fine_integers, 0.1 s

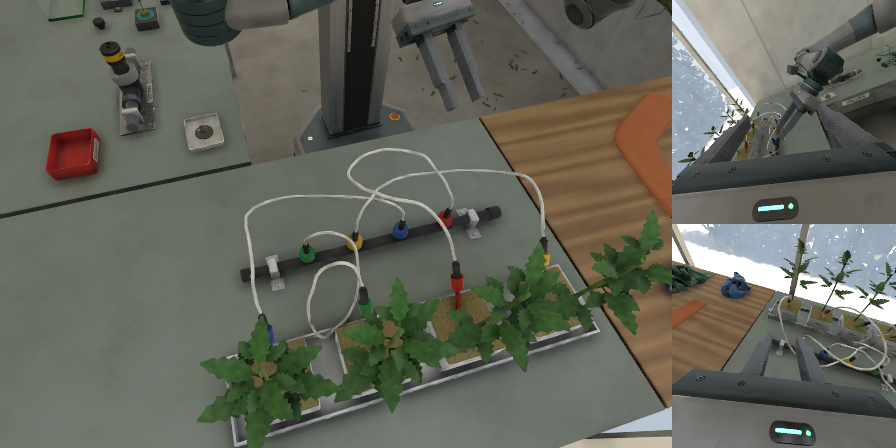R 639 -110 220, 84 12 -52, 15 -99 1, 42. L 564 41 355, 6 -98 -19, -95 0 -31, 128. Camera 1051 -488 676, -47 17 -87, 33 94 1
63869,-11019,21989,-26817,-2075,-14999,4242,56371,4073,35536,12178,-15746,13614,12800

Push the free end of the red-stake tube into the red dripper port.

65015,-8397,26569,-28234,-2182,-12381,4642,56351,4088,35531,12168,-15744,13619,12800
